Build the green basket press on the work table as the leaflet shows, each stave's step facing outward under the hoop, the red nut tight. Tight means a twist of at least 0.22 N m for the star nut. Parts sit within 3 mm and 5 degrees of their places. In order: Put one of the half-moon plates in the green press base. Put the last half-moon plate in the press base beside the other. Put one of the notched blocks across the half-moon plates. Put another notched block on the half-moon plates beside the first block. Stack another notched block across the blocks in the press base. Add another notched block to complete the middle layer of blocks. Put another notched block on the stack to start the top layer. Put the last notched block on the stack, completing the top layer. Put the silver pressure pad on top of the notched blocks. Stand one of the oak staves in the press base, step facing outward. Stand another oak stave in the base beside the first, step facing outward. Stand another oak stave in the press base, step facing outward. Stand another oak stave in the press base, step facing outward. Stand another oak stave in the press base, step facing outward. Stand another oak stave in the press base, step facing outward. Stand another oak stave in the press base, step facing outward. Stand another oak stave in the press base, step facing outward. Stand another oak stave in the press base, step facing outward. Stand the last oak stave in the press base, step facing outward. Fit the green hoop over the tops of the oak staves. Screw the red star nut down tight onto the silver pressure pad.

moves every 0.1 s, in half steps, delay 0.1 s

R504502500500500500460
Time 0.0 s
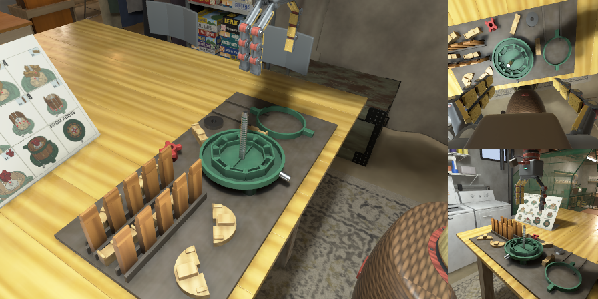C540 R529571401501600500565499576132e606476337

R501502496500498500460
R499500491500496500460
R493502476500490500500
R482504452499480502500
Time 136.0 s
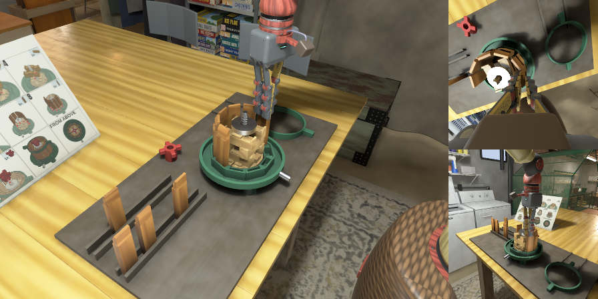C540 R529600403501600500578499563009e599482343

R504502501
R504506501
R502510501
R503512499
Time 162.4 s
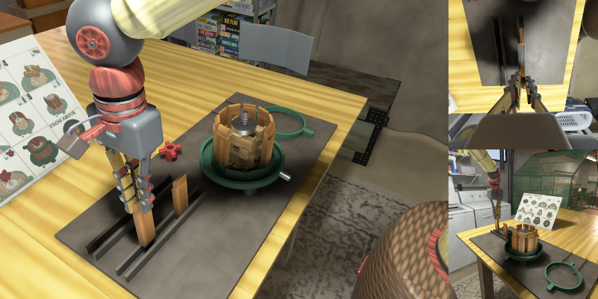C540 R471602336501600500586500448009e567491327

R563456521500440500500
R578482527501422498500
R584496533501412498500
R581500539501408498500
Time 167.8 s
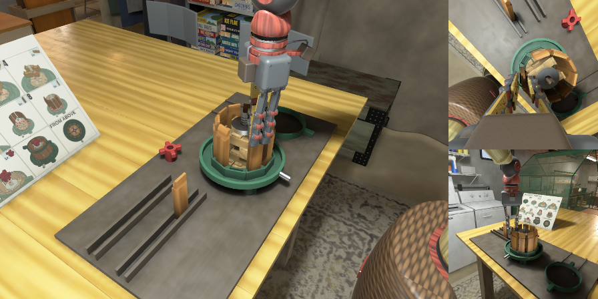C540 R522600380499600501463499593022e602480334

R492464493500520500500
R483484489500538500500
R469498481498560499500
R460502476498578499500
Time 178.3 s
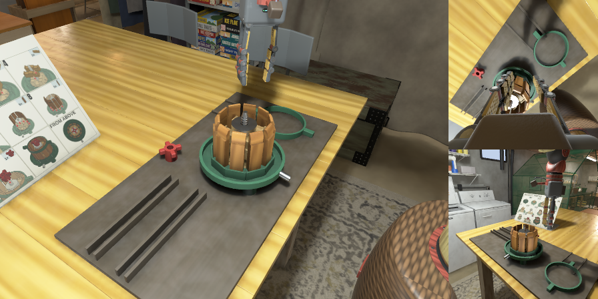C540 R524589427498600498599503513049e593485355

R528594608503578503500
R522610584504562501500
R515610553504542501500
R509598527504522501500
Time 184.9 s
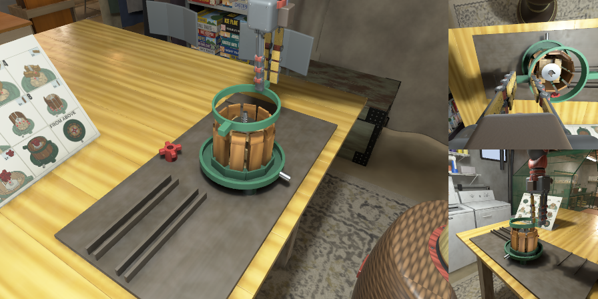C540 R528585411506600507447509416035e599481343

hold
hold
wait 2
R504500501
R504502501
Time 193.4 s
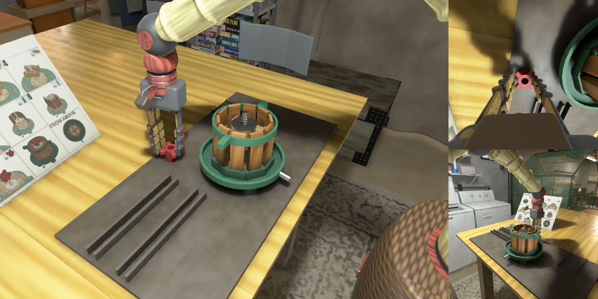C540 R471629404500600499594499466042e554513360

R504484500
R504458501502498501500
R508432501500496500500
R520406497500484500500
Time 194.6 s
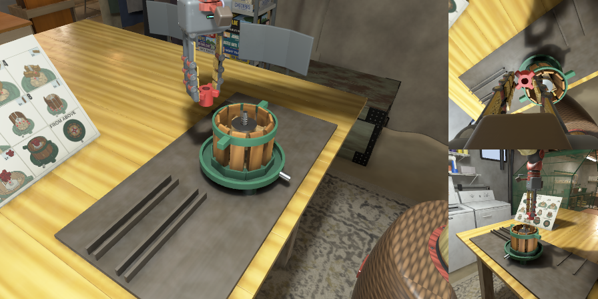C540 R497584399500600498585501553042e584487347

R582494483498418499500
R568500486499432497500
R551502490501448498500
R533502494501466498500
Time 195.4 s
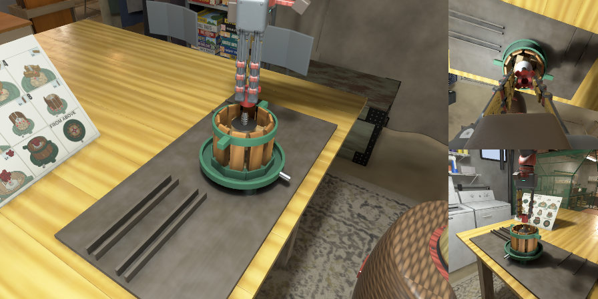C540 R518582394501600497524502597042e599482339

R504512500
R504508500
hold
hold
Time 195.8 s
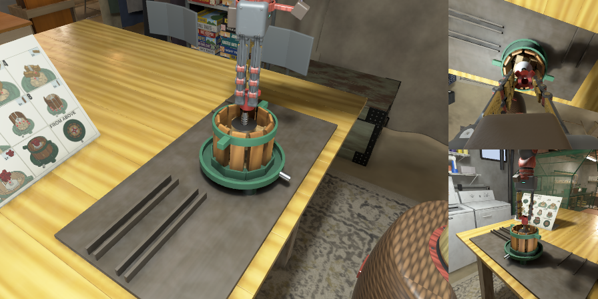C540 R518584394501600498524502597042e599482339

R501500498500498500500
R500502496500494500500
R501506498
R503510499
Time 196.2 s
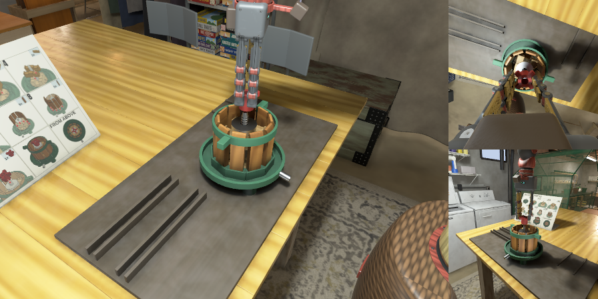C540 R517584394501600498521502598042e598482339

R504512500
R504510501
R504506501
R503502499500502500500
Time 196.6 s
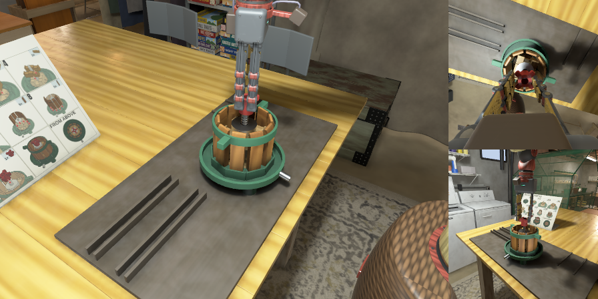C540 R517587394502600498521502598042e598482340

R505500498501518498500
R506500500500538500500
R504500500500566500500
R504500501499592497500
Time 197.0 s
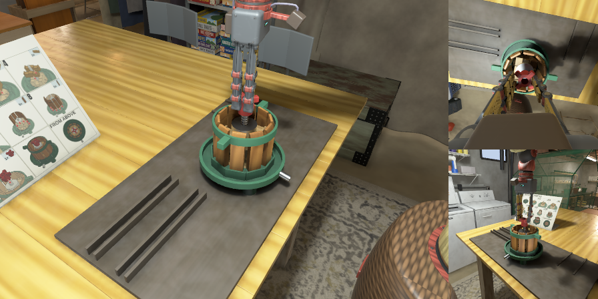C540 R517587394501600498540501592042e598482339

R504500501499604497500
R504500501499604497500
R504500501498604499500
R504500501498606499500
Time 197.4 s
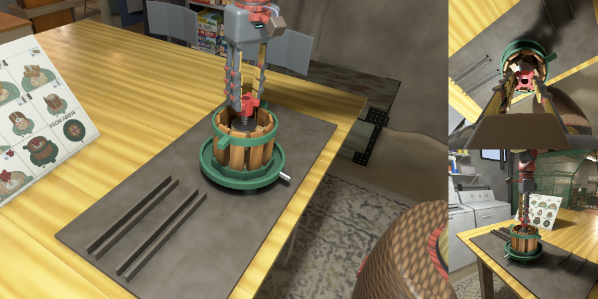C540 R516587394500600498592501539041e598482340

R503500503498606499500
R505500504498604499500
R505500504498604499500
R505500504498606499500
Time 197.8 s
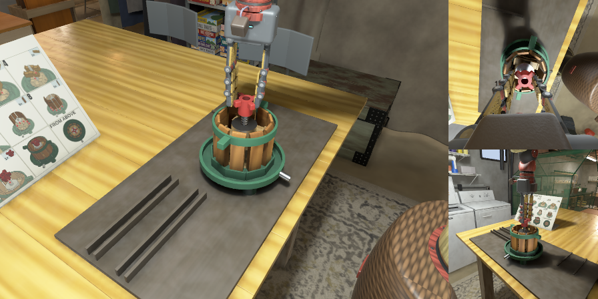C540 R516587395499600498596501471041e598482340

R506500502498606499500
R506500502496604499500
R506500502496604499500
R507500503496600499500
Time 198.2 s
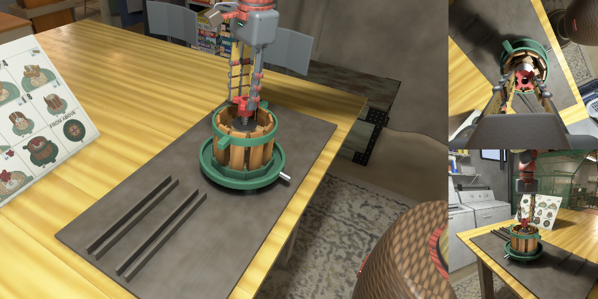C540 R516588395498600499538500407041e598482340

R506500502499586497500
R506500502499566497500
R506500502498538499500
hold
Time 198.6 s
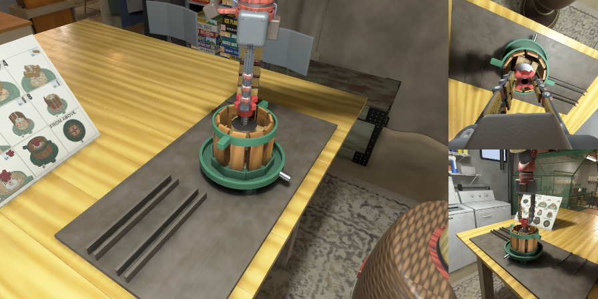C540 R517588395499600500481500402041e598482340

hold
R504500501498500499517
R504498501
hold
hold
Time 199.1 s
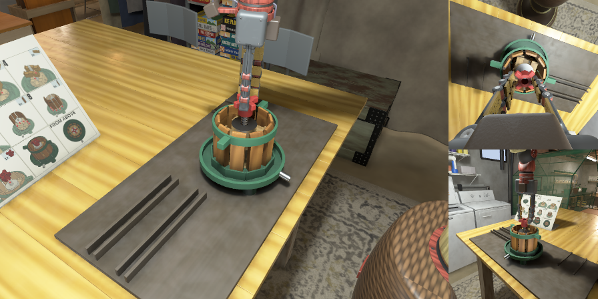C540 R517588395499600500478500402041e598482340

R507500505498498499500
R506502507496496499500
R491506505497492497500
R475504509499486497500
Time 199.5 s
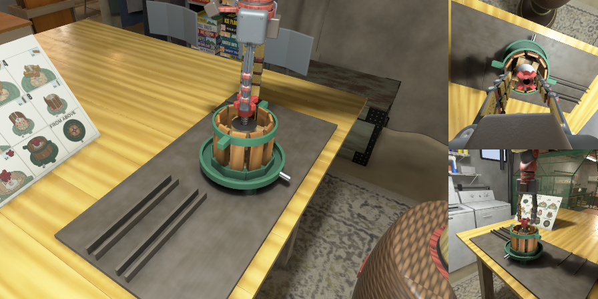C540 R517588397500600499480499402059e598482340

R466504525500478500500
R470502542501472503500
R486504551501470503500
R503504553501470503500
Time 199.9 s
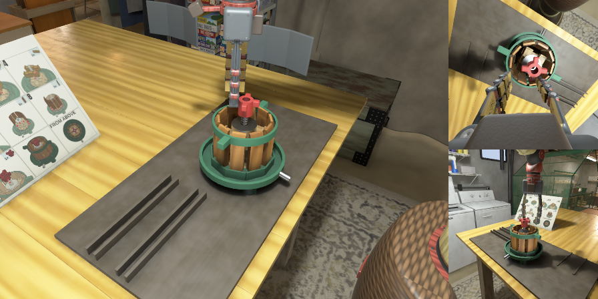C540 R510588403501600499497499400059e591485345

R525502540500472500500
R541502523500472500500
R547502506502470501500
R549502491502470501500
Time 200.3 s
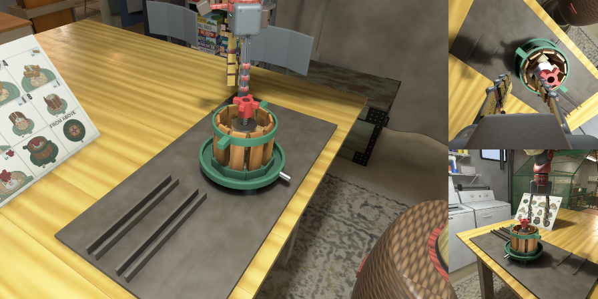C540 R515589410500600498519498402059e591485349

R539502472502472501500
R522502455500472500500
R500502446500470500500
R479502444500472500500
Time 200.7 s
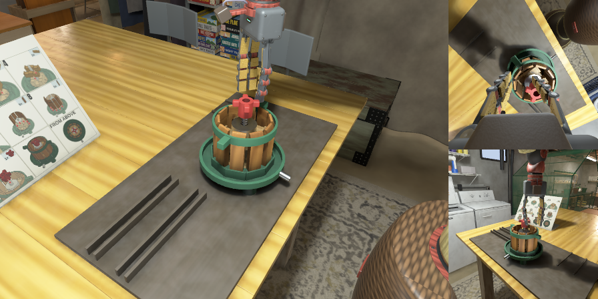C540 R522589404500600499541499409057e597483343

R464502451498472499500
R453502462498472499500
R445502482497472501500
R444502501499472502500
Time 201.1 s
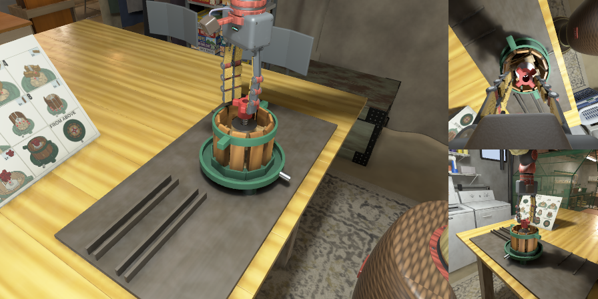C540 R513589394501600499560499420058e595483341

R454502523499470502500
R466504536499470502500
R489504543499472502500
R513502542501472503500
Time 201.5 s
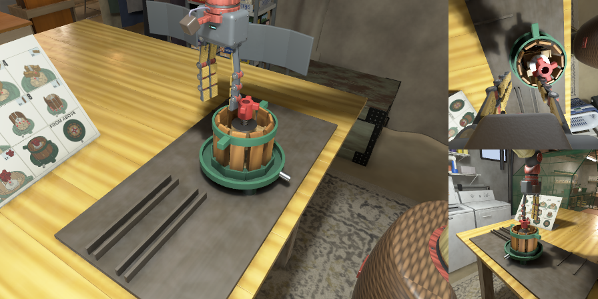C540 R503590399501600499576498435059e586486346

R531502536501472503500
R541502527501472503500
R547502506500470500500
R550502483500470500500
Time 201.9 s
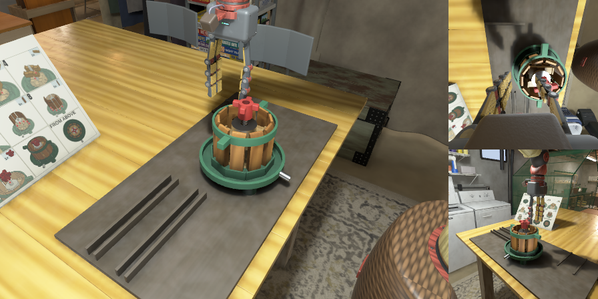C540 R509590406500600499588500453058e588486348

R542504461500472500500
R530502447501472498500
R510500442501470498500
R490500438500470500500
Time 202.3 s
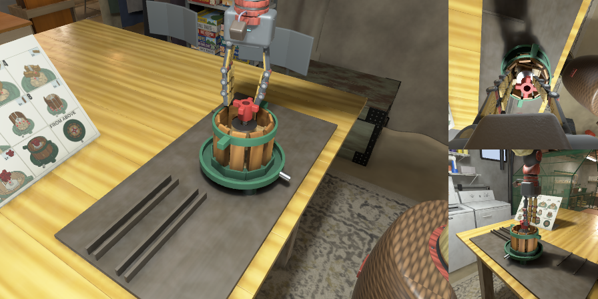C540 R517590398500600499597499474058e595483343

R472502446500472500500
R461504458498472499500
R452504479497472501500
R451502498497472501500
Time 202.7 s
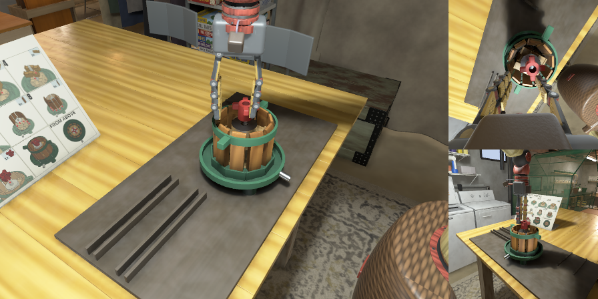C540 R510591387501600500600499496059e594483339

R463502518499472502500
R479502532499474502500
R494502526499484502500
hold
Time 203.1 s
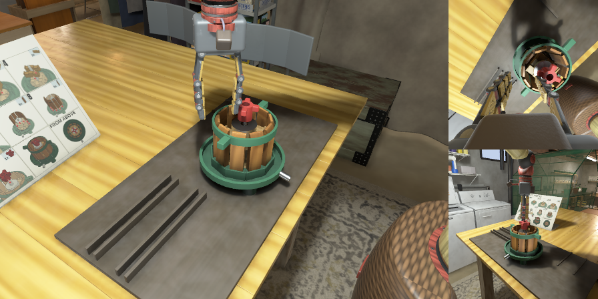C540 R502591391501600499599499516059e587485343

hold
hold
R503502520502486501500
R508504540502474501500
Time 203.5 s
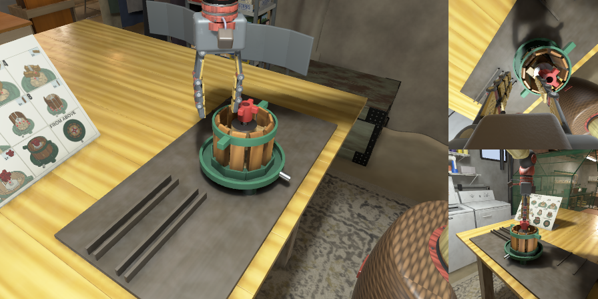C540 R502591392501600499598500518058e587485343

R525506540500472500500
R546504525500472500500
R559502502502470501500
R561500483502470501500
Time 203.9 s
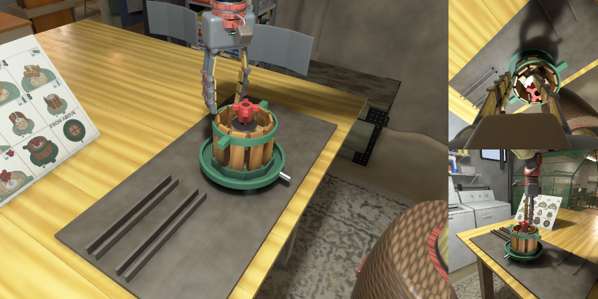C540 R508592399500600499592500539057e588485345

R553500463500470500500
R540502449500472500500
R520502444501472498500
R503502443499472497500
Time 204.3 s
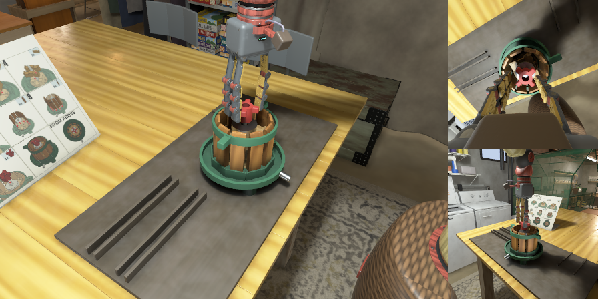C540 R518592390500600500581500558059e598482339

R481502450498472499500e496506490
R469504460498472499500
R462502483498470499500
R459502505497470501500
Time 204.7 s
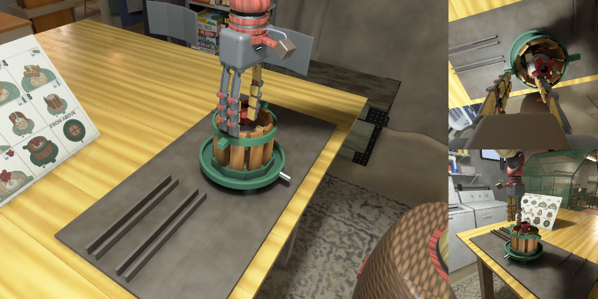C540 R513592381501600500566499575059e598483336

R465504523499472502500
R476504533499472502500
R496502542499470502500
R518502546501470503500
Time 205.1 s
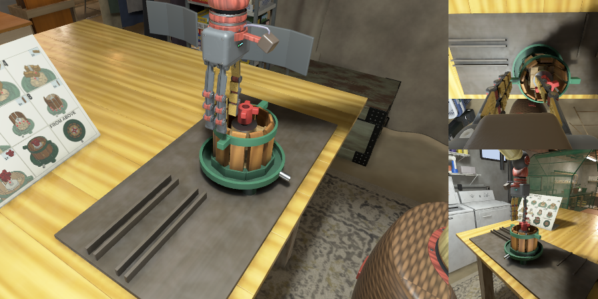C540 R506593385501600499551500586058e591485340

R539502542502472501500
R553502530502472501500
R562502512502470501500
R568504491501472498500
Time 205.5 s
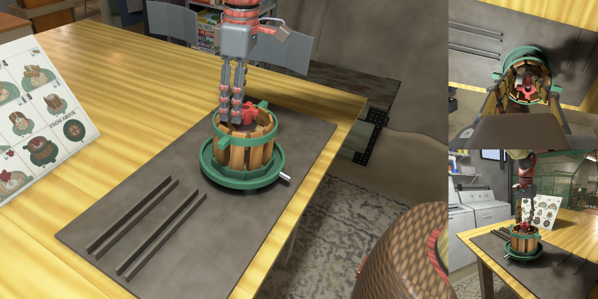C540 R513593394500600499528501596058e594484341

R559502472501472498500
R547502458501472498500
R526502450500472500500
R509502450498472499500
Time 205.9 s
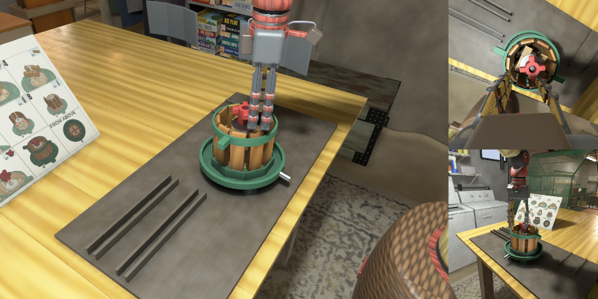C540 R524593387500600500506500600059e603482336

R487502458499472497500
R470502473500470500500
R460504486500470500500
R459504501498472499500
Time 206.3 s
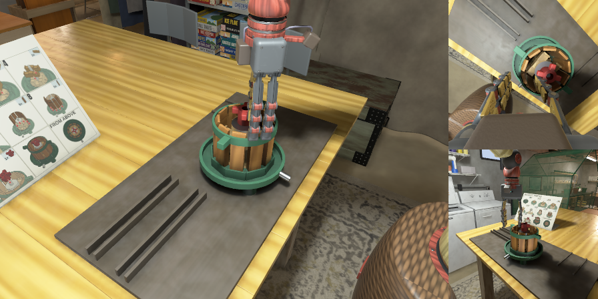C540 R520594379500600500483500599059e604481333

R468504522497472501500
R479502543499470502500
R499502556501470503500
R515504555501472503500
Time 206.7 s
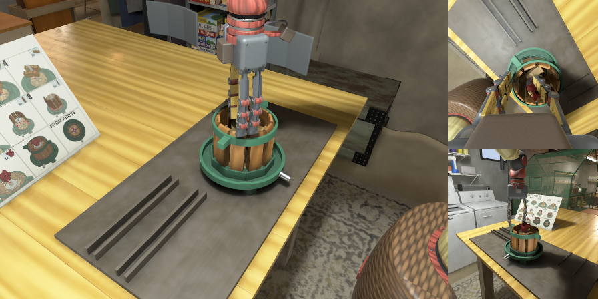C540 R513594385501600499462501593057e596483338

R529504542502478501500
R538502528501482498500
R525500512
R510502502502498501500
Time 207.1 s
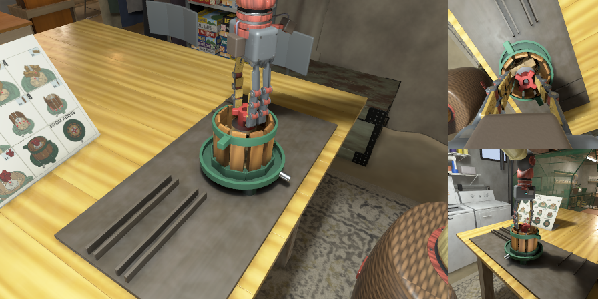C540 R518594393500600499447501585058e597483340

hold
hold
hold
R504500501
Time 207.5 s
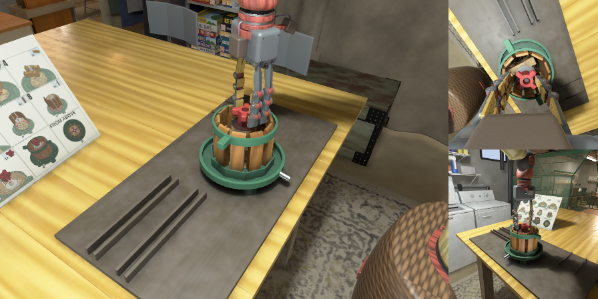C540 R518595393500600499447501585059e597483340

R503500503500496500472
R500498504500490500500
R499500504500490500500
hold
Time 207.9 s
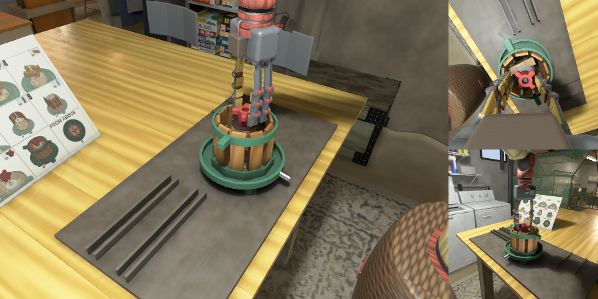C540 R518594394500600499444501583058e597484340

hold
hold
R504500500500510500500
R503500499500528500500
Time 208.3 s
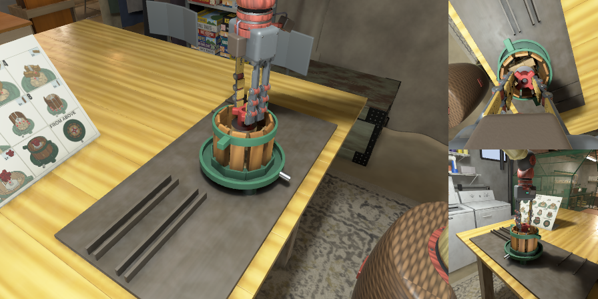C540 R517594394501600499443501582042e596484340

R503500499500548500500
R503500499500566500500
R503500499498574499500
R502500501498576499500
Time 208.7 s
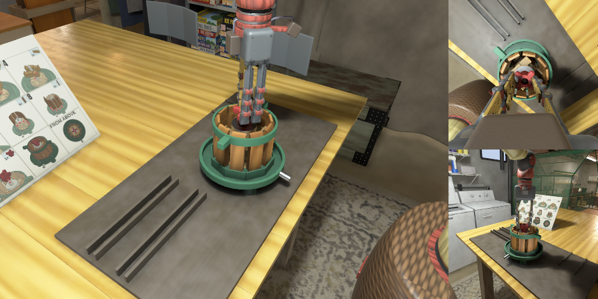C540 R517595394500600500480500598041e596484340

R502500501498578499500
R502500501498578499500
R502500501498566499500
R502500501498546499500
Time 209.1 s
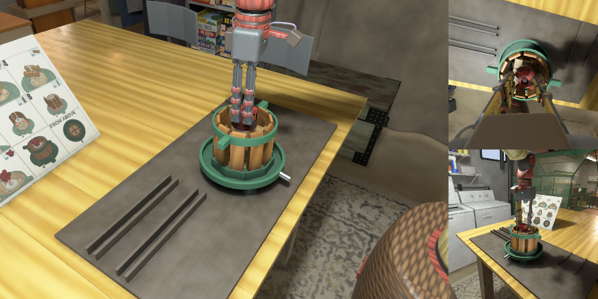C540 R517595394500600500537500593041e596484340

R502500501498526499500
hold
hold
R504500501498500499523
R506500502498498499500
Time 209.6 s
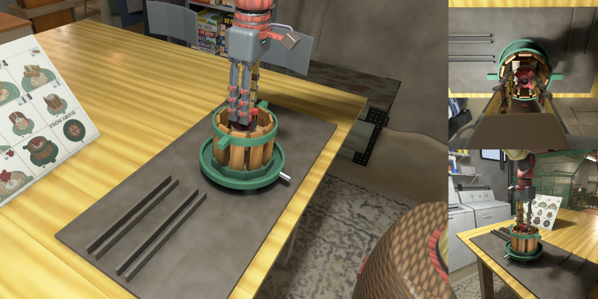C540 R516595394500600500550500586041e596484341

hold
hold
hold
R504500500500500500527
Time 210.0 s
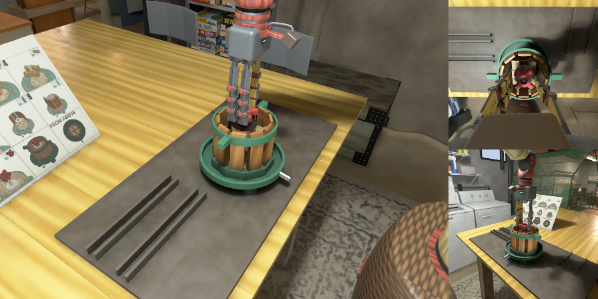C540 R517595394501600499550500587057e596484341

R503496499
R503490499
R504474501
R506454500
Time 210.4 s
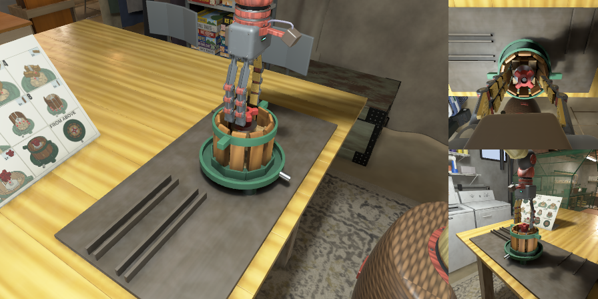C540 R517593394501600499550500587080e596483341

R512432498
R518422492
R527420485
R533424481
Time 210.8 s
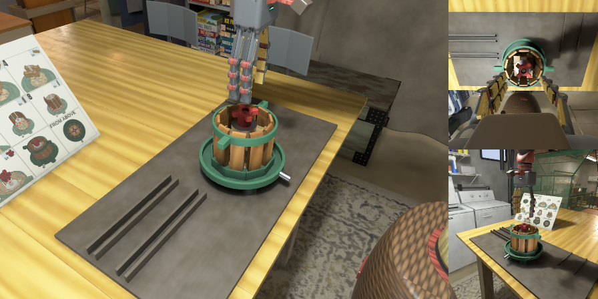C540 R518580393500600500550500587080e601481337

R533440483
R527456487
R518476492
R510488497
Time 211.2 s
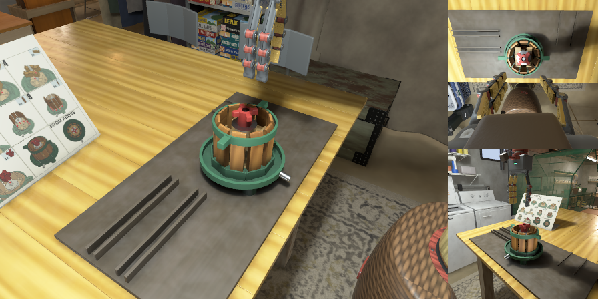C540 R525565389500600500550500587080e609478332

hold
hold
hold
hold
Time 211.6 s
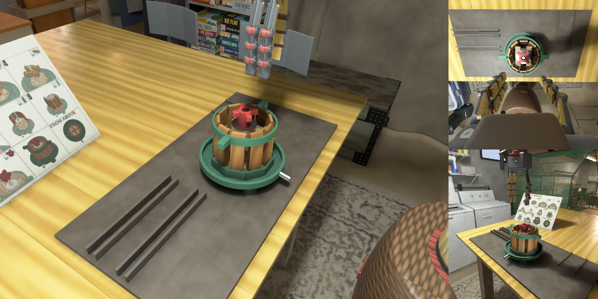C540 R525564389501600499550500587080e610478331

hold
hold
hold
hold
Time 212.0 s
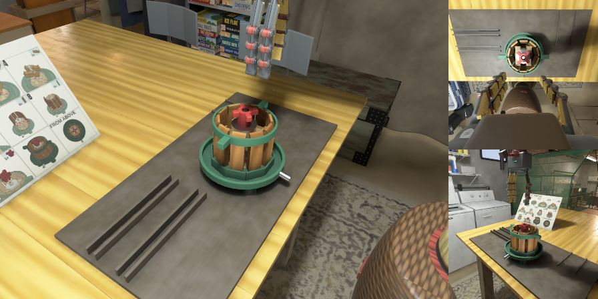C540 R525564389501600499550500587080e610478331

hold
hold
hold
hold
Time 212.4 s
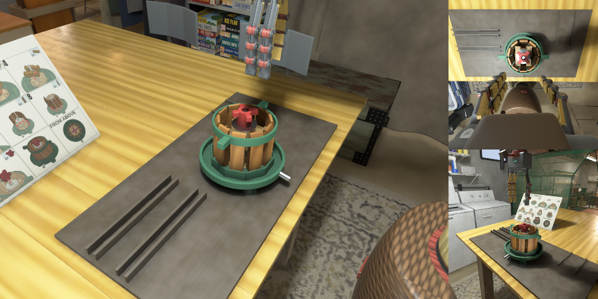C540 R525564389501600499550500587080e610478331

done
